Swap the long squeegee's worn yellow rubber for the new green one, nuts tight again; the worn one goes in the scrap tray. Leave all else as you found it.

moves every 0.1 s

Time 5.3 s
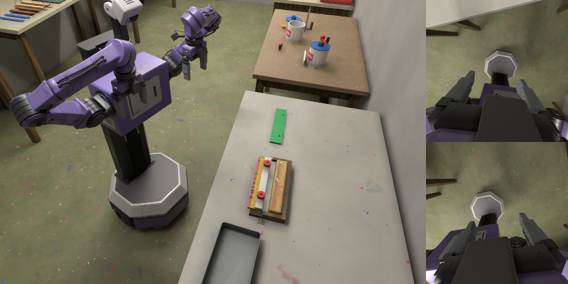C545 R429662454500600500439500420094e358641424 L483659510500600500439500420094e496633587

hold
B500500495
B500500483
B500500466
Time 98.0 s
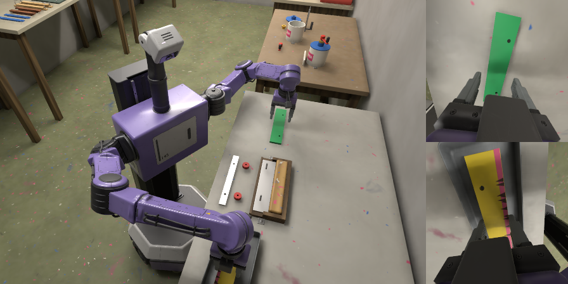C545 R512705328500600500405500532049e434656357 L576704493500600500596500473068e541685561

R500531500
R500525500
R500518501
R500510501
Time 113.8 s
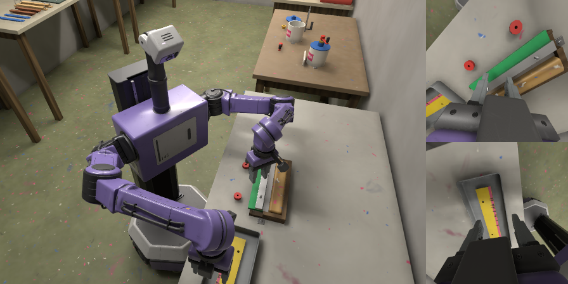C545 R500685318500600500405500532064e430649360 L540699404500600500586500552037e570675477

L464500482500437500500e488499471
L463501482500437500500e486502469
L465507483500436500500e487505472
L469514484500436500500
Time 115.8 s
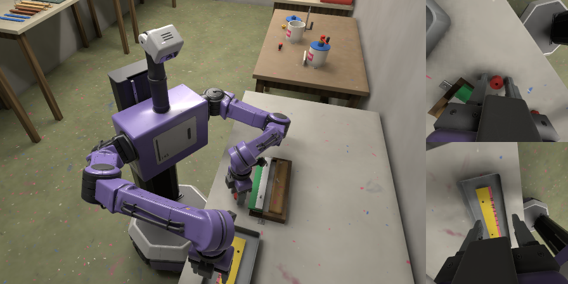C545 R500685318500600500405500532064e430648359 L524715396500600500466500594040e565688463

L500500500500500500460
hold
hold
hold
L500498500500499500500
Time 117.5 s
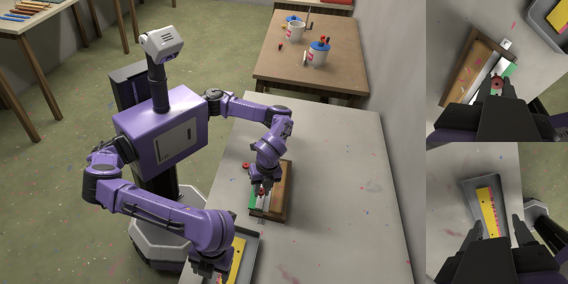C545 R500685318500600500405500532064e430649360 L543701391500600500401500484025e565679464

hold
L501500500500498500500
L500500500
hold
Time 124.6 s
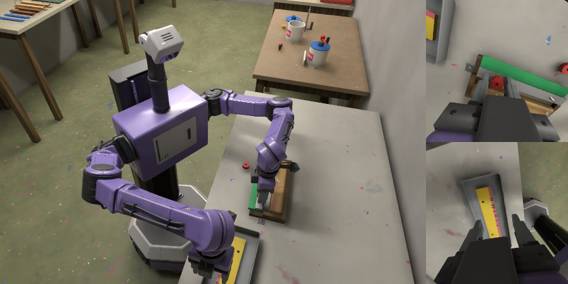C545 R500685318500600500405500532064e430648360 L543705390500600500495500600036e566672468

L500500500500424500500
L500500500500425500500
L500500500500425500500
L500500500500425500500
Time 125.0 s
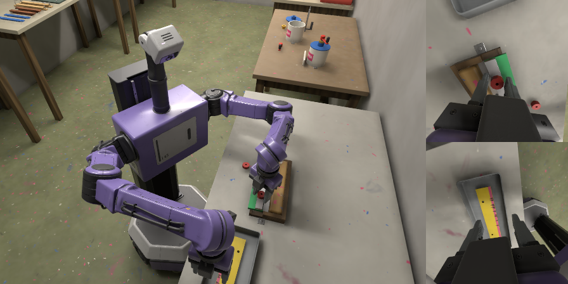C545 R500685318500600500405500532064e430649360 L543705390500600500423500564036e566676467

L500500500500424500500
L500500500500424500500
L500500500500437500500e498516493
L500500500500459500500
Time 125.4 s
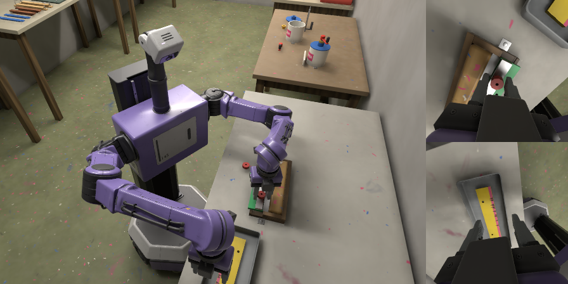C545 R500685318500600500405500532064e430648360 L543705390500600500400500491036e566680465

hold
hold
hold
hold
L500500501500500500464
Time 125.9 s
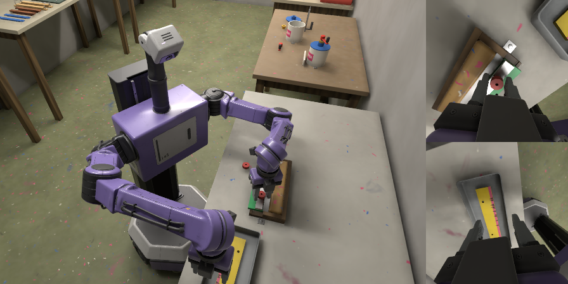C545 R500685318500600500405500532064e430648360 L543705390500600500402500481036e566682465

hold
hold
L500500500
L500500500500504500500
L500500500500523500500
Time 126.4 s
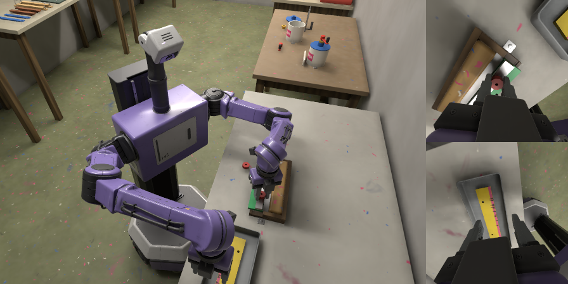C545 R500685318500600500405500532064e430648360 L543705390500600500402500481025e566682465

L500500500500546500500
L500500500500564500500
L500500500500572500500
L500500500500575500500
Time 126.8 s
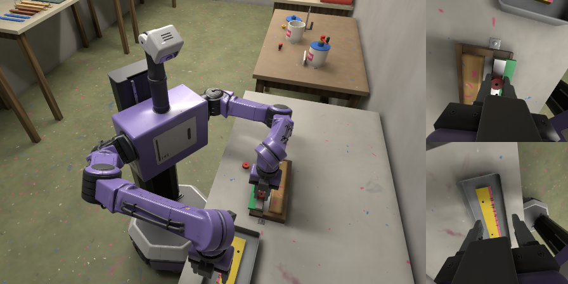C545 R500685318500600500405500532064e430648360 L543705390500600500407500538025e566679466

L500500501500576500500
L500500501500576500500
L500500501500576500500
L500500500500576500500
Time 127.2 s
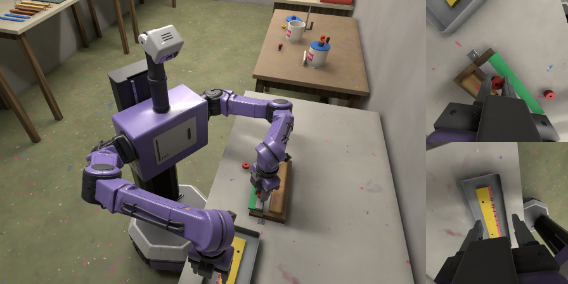C545 R500685318500600500405500532064e430648360 L543706390500600500466500594025e566674468

L500500500500576500500
L501500500500575500500
L501500500500575500500
L501500500500575500500
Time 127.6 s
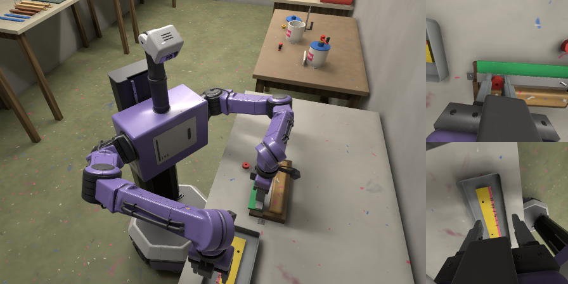C545 R500685318500600500405500532064e430648360 L543706391500600500547500588025e566669469

L501500500500576500500e498490502
L501500500500576500500
L501500500500576500500
L500500500500576500500
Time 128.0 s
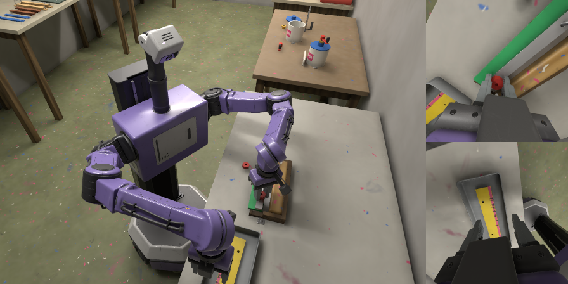C545 R500685318500600500405500532064e430649360 L543706391500600500597500524025e565666470

L500500500500576500500
L500500500500576500500
L500500500500576500500
L500500500500576500500e498494501
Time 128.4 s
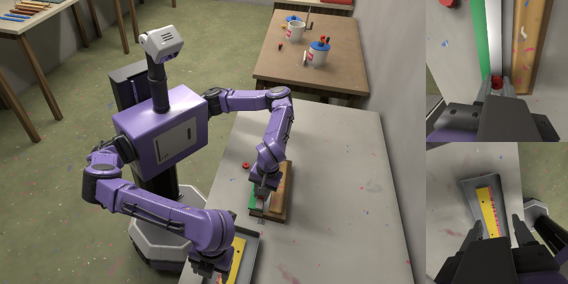C545 R500685318500600500405500532064e430649360 L543706391500600500583500444025e564662471

L500500500500576500500
L500500500500576500500
L500500500500575500500
L500500500500575500500
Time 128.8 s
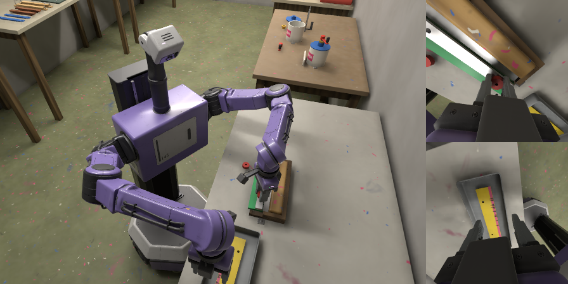C545 R500685318500600500405500532064e430649360 L543706391500600500513500401025e563660471

L500500500500572500500
L500500500500553500500
L500500500500530500500
hold
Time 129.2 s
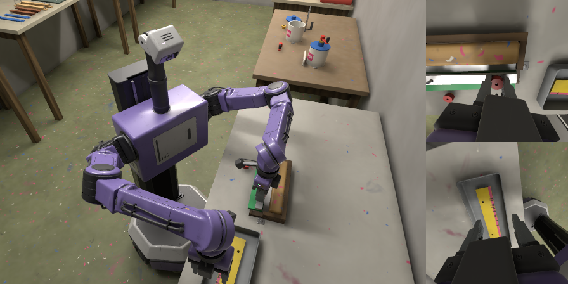C545 R500685318500600500405500532064e430649360 L543706390500600500454500411025e563658472

hold
hold
hold
L500500500500500500511
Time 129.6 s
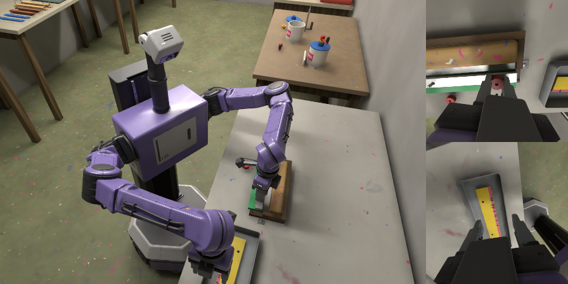C545 R500685318500600500405500532064e430649360 L543706390500600500449500414025e563658472

hold
hold
hold
L500500500500488500500
L500500500500465500500
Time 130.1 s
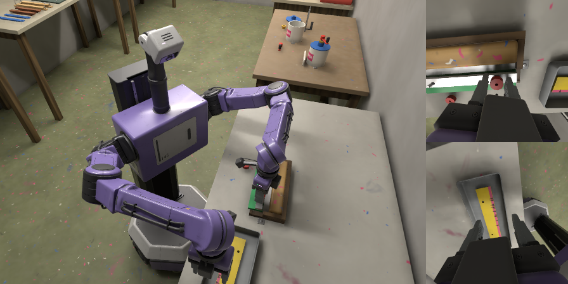C545 R500685318500600500405500532064e430649360 L543706390500600500450500413036e563658472

L500500500500444500500e503508499
L500500500500431500500
L500500501500426500500
L500500500500425500500
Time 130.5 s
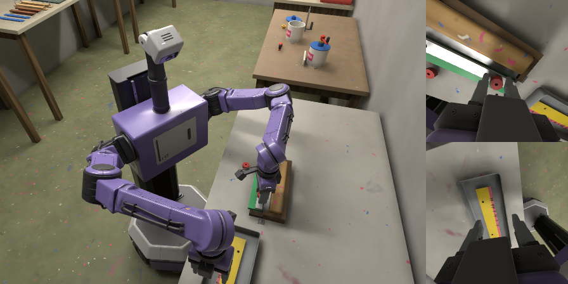C545 R500685318500600500405500532064e430649360 L543706390500600500515500401036e563660471

L499500501500424500500
L499500500500424500500
L500499500500424500500
L500500500500424500500e503511497
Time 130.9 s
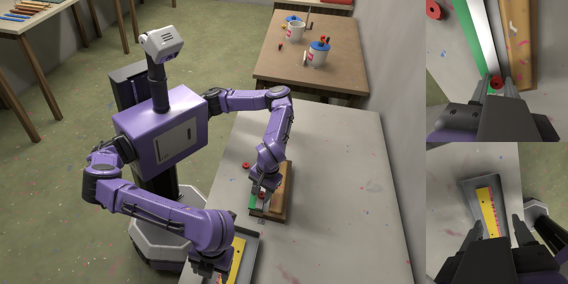C545 R500685318500600500405500532064e430649360 L543706390500600500583500445036e564662471

L500500500500424500500
L500500500500424500500
L500500500500424500500
L500499500500425500500
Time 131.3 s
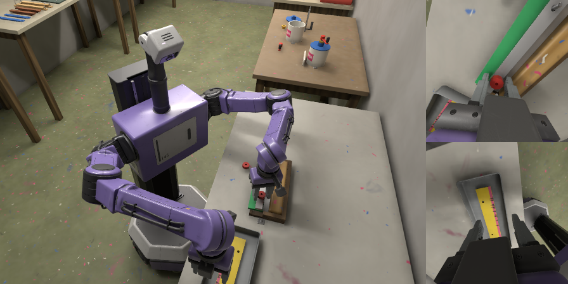C545 R500685318500600500405500532064e430649360 L543706390500600500597500525036e565666470

L500500501500425500500
L500500501500425500500e502513496
L500500501501424500500
L500500500501424500500
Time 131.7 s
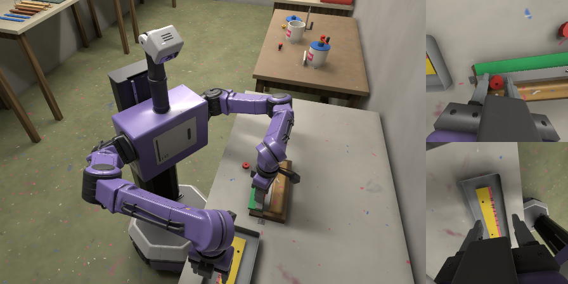C545 R500685318500600500405500532064e430649360 L543706391500600500546500589036e566670469

L500500500501424500500
L500500500500424500500
L500501500500424500500
L500500500500424500500
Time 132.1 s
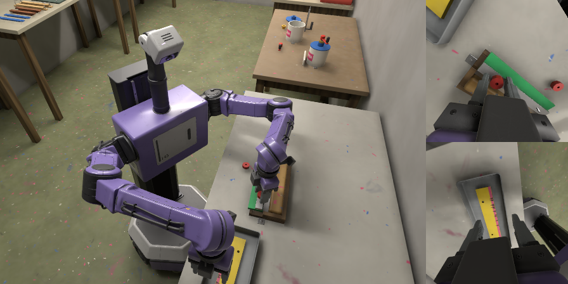C545 R500685318500600500405500532064e430649360 L543706391500600500465500594036e566673468

L500500500501425500500
L499500500501425500500e499516493
L499500500501425500500
L499500500500424500500
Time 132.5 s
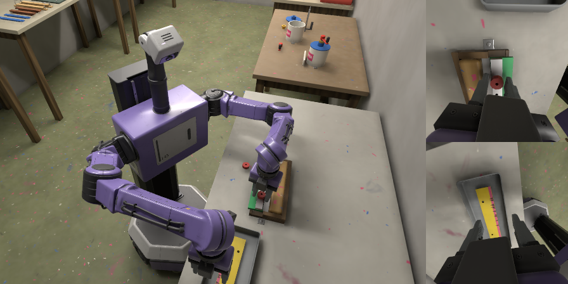C545 R500685318500600500405500532064e430649360 L543706390500600500407500537036e566678466

L500500500500437500500
L500500500500459500500
hold
L500500500
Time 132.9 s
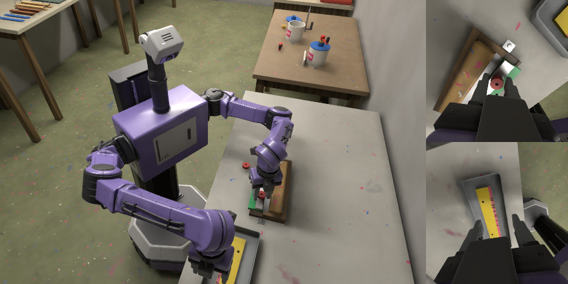C545 R500685318500600500405500532064e430649360 L543706390500600500402500482036e566682465

hold
hold
L500500500500500500464
hold
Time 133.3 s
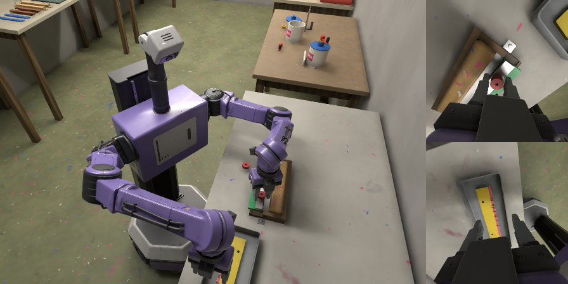C545 R500685318500600500405500532064e430649360 L543706390500600500402500481025e566682465

hold
hold
L500500500500504500500
L500500500500523500500
L500500500500546500500
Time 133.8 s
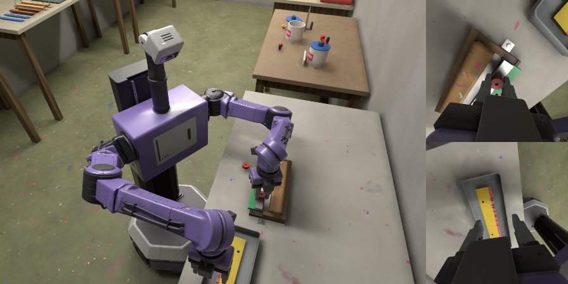C545 R500685318500600500405500532064e430649360 L543706390500600500400500492025e566681465

L500500500500564500500
L500500500500572500500
L500500500500575500500
L501500500500575500500
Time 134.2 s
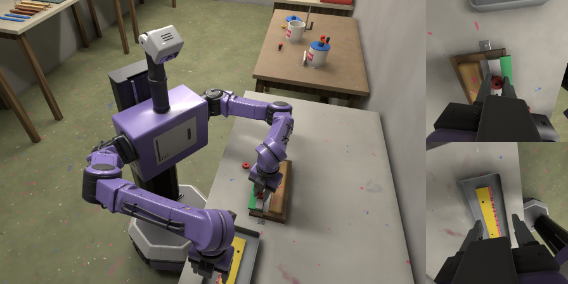C545 R500685318500600500405500532064e430649360 L543706390500600500424499565025e566677467

L501500500500576500500
L501500500500576500500
L501500500499576500500
L501500500499575500500
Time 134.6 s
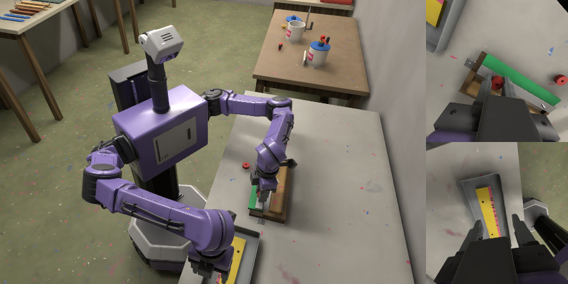C545 R500685318500600500405500532064e430649360 L543706390500600501497499600025e566672468

L501500500499575500500e500491504
L501500500499575500500
L500500500499576500500
L500500500500576500500
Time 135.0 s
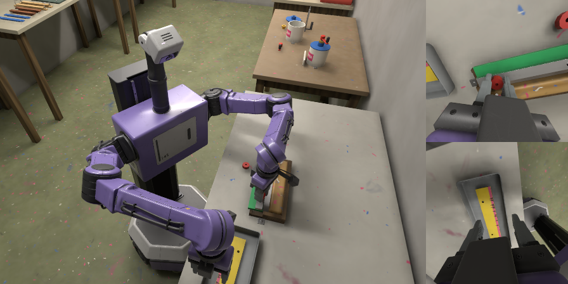C545 R500685318500600500405500532064e430648360 L543706391500600501572499569025e565668469

L500500500500576500500
L500500500500576501500
L500500499500576501500
L500500500500576501500
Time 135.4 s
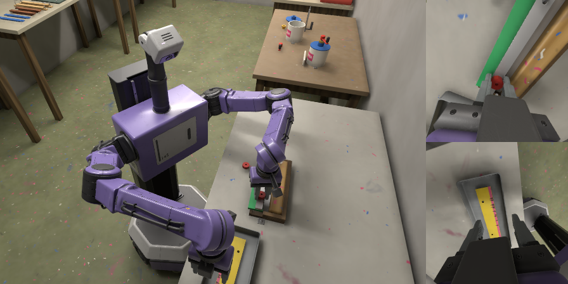C545 R500685318500600500405500532064e430649360 L543706391501600500600499493025e565664470

L500500500500576501500
L500500500500576501500e498493501
L500500500500576500500
L500500500500575500500
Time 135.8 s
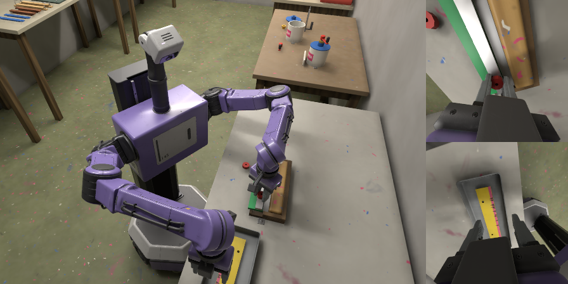C545 R500685318500600500405500532064e430649360 L543706391500600500561500421025e564662471

L500500500501575500500
L500500500501576500500
L500500500501576500500
L500500500500572500500e498496500
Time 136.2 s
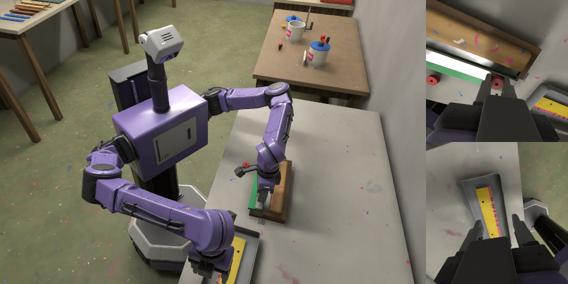C545 R500685318500600500405500532064e430649360 L543706390500600500482500402025e563659472

L500500500500552500500
L500500500500530500500
hold
hold
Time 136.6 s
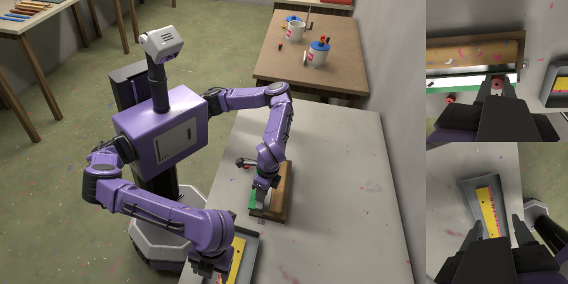C545 R500685318500600500405500532064e430649360 L543706390500600500449500414025e563658472

hold
hold
L500500500500500500511
hold
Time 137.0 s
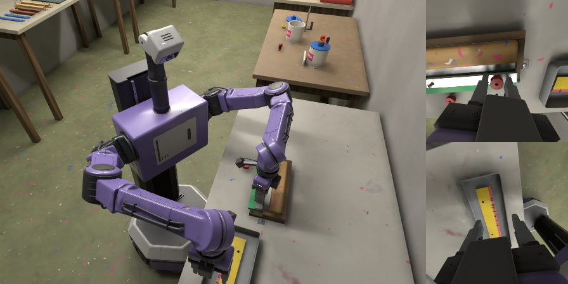C545 R500685318500600500405500532064e430649360 L543706390500600500449500414036e563658472

hold
hold
L499499500500488500500
L500499500500465500500
L500500500500444500500
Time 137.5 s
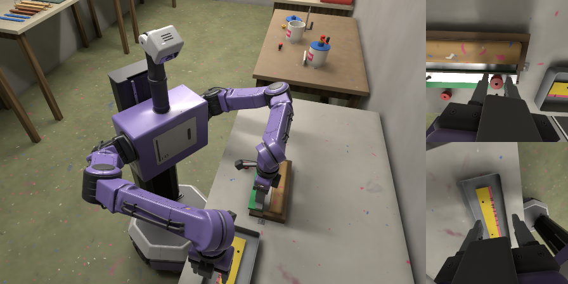C545 R500685318500600500405500532064e430649360 L543706390500600500466500406036e563659472

L500500500500431500500
L500500501500426500500
L500500501500424500500e503508498
L500500500500424500500
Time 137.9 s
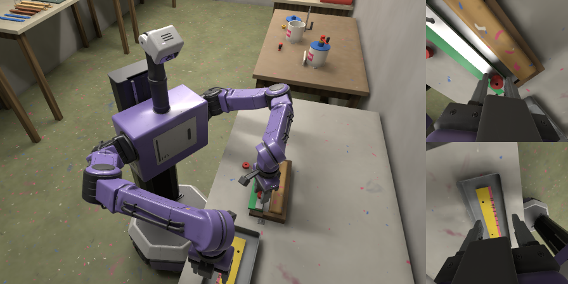C545 R500685318500600500405500532064e430649360 L543706391500600500545500411036e564660471

L500500500500424500500
L500500500500424500500
L500500500500424500500
L500500500500424500500e503511497
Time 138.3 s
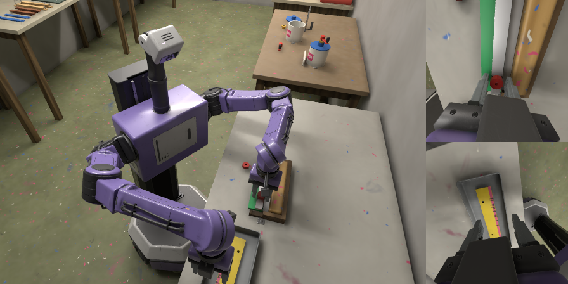C545 R500685318500600500405500532064e430649360 L543706390500600500596500473036e564663471

L500500500500425500500
L500500500500425500500
L500500500500424500500
L500500501500424500500
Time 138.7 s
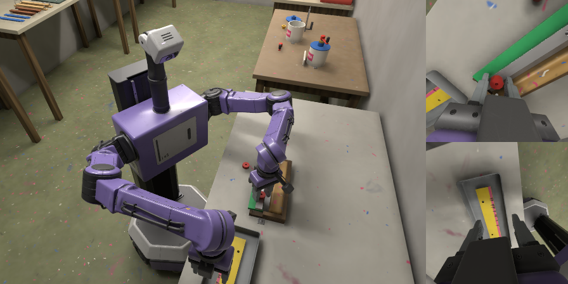C545 R500685318500600500405500532064e430648360 L543706390500600500584500554036e565666470

L500500500500424500500
L500500501500424500500e502514496
L500500500500424500500
L500500500501424500500
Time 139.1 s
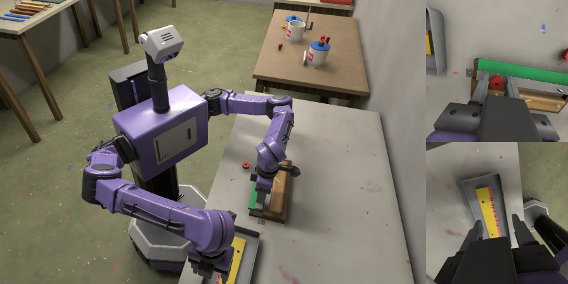C545 R500685318500600500405500532064e430649360 L543706391500600500516500599036e566670469

L500500500501425500500
L500500500501425500500
L500500500500425500500
L500500500500424500500
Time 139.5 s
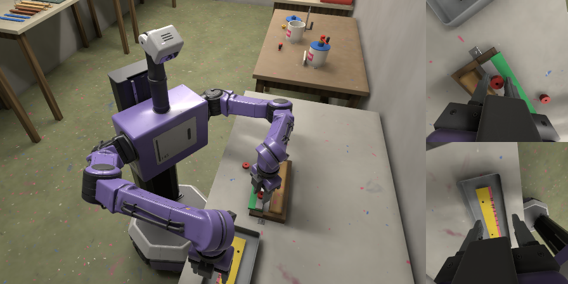C545 R500685318500600500405500532064e430649360 L543706390500600500438500578036e566674468

L500500500500424500500
L500500500500424500500
L499500500500424500500
L500500500500437500500
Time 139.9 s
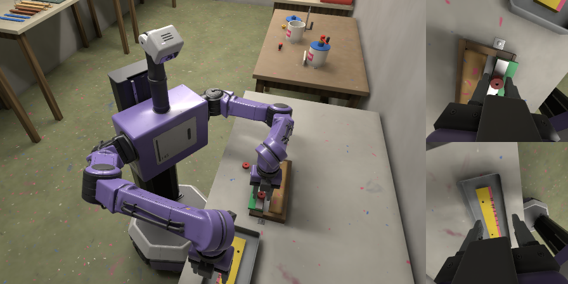C545 R500685318500600500405500532064e430649360 L543706390500600500400500506036e566679466

L500500501500459500500
hold
hold
L500500500
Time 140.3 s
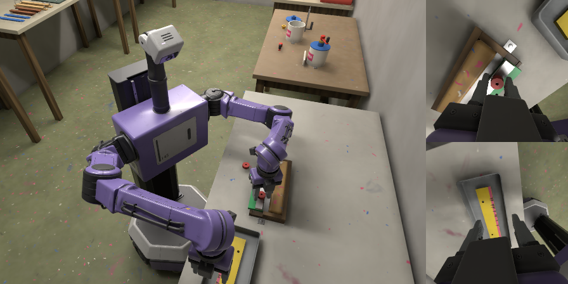C545 R500685318500600500405500532064e430649360 L543706391500600500402500480036e566681466

hold
L500500500501500500464
hold
hold
hold
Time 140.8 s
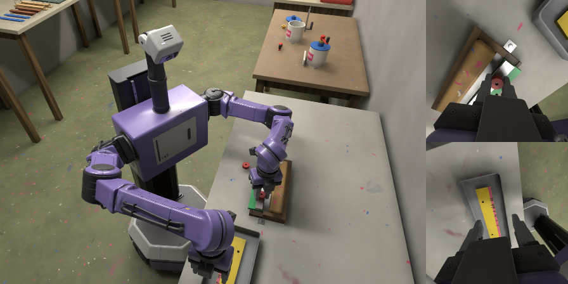C545 R500685318500600500405500532064e430649360 L543706391500600501402500480025e566680465

L500500500500504500500
L500500500500524500500
L501500500500546500500
L501500500500564500500e501491504
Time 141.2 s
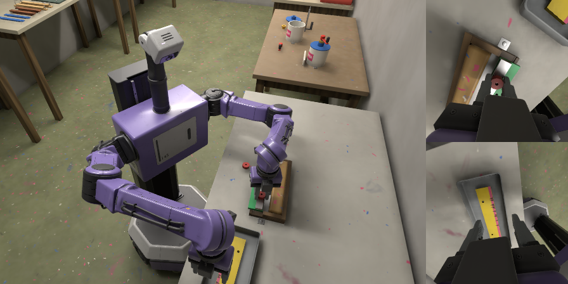C545 R500685318500600500405500532064e430649360 L543706391500600501400500509025e566679466

L501500500500572500500
L501500500500575500500
L501500500500576500500
L501500500500576500500
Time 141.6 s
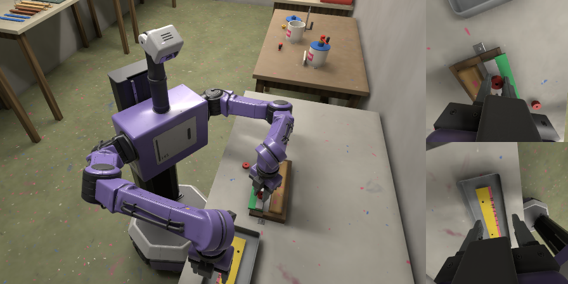C545 R500685318500600500405500532064e430648360 L543706391500600500439500579025e566676467

L501500499500576500500
L501500499500576500500
L501500499500576500500
L501500499500575500500
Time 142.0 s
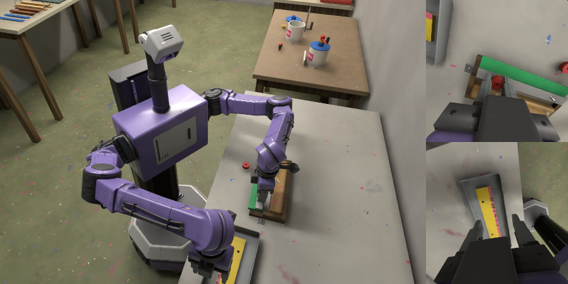C545 R500685318500600500405500532064e430648360 L543706391500600501518499598025e566671469

L501500499500575500500
L501500499500575500500
L501500499500576500500
L500500499500576500500e498492502
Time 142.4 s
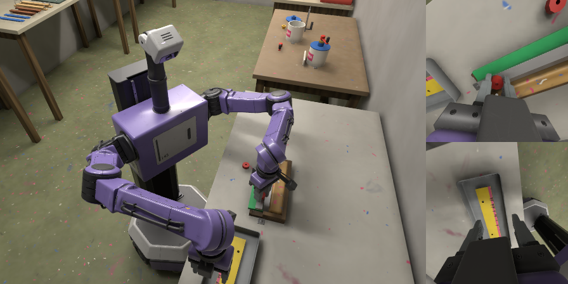C545 R500685318500600500405500532064e430648360 L543706390500600501585499553025e565666470

L500500499500576500500
L500500499500576500500
L500500499500576501500
L500500499500576501500
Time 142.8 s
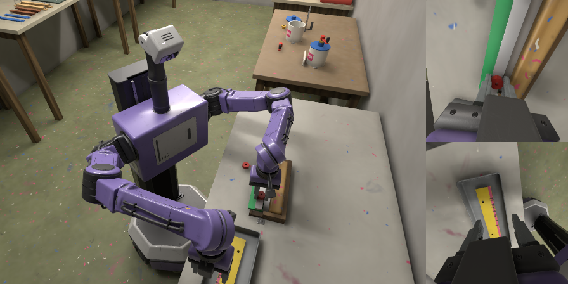C545 R500685318500600500405500532064e430649360 L543706390500600500596500472025e564664470

L500500499500576501500
L500500499500576501500
L500500500500576500500
L500500500500576500500
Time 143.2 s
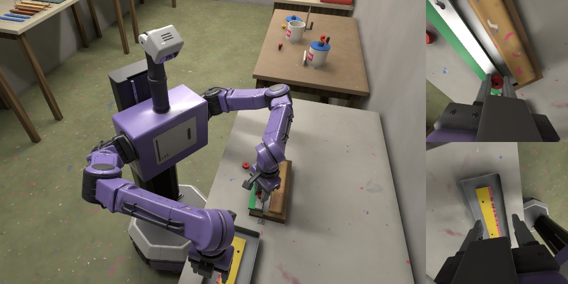C545 R500685318500600500405500532064e430649360 L543706390500600500544500410025e564661471

L500500500500576500500e499496501
L500500500500576500500
L500500500500572500500
L500500500500552500500
